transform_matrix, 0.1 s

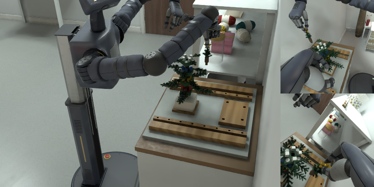R 564 18 412, 2 7 -100, 10 99 7, 0, tips 15 38 124, 17 56 126, 7 45 63, -10 43 56, -22 41 51. L 357 219 402, -34 -25 -91, -59 81 0, 16, tips 15 -25 124, 15 -69 126, 6 -43 74, -10 -41 66, -22 -40 60. Base. Camera 559 -1404 1100, -19 81 -56, 98 19 -5
right matrix: -0.995 0.097 0.024 0.564 0.098 0.993 0.065 0.018 -0.018 0.067 -0.998 0.412; gripper: 0.000; thumb: 0.015 0.038 0.124; index: 0.017 0.056 0.126; middle: 0.007 0.045 0.063; ring: -0.010 0.043 0.056; little: -0.022 0.041 0.051
left matrix: -0.732 -0.591 -0.339 0.357 -0.536 0.807 -0.248 0.219 0.420 0.000 -0.908 0.402; gripper: 0.016; thumb: 0.015 -0.025 0.124; index: 0.015 -0.069 0.126; middle: 0.006 -0.043 0.074; ring: -0.010 -0.041 0.066; little: -0.022 -0.040 0.060
base: 0.000 0.000 0.000

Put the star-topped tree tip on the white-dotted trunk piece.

right matrix: -0.988 -0.154 -0.002 0.533 -0.154 0.985 0.078 0.030 -0.010 0.077 -0.997 0.434; thumb: 0.016 0.049 0.121; index: 0.018 0.044 0.122; little: -0.021 0.041 0.052
left matrix: -0.733 -0.590 -0.339 0.358 -0.536 0.807 -0.248 0.219 0.420 0.000 -0.908 0.402; index: 0.015 -0.068 0.125; middle: 0.006 -0.044 0.074; ring: -0.010 -0.041 0.065; little: -0.022 -0.040 0.059
base: 0.000 0.000 0.001
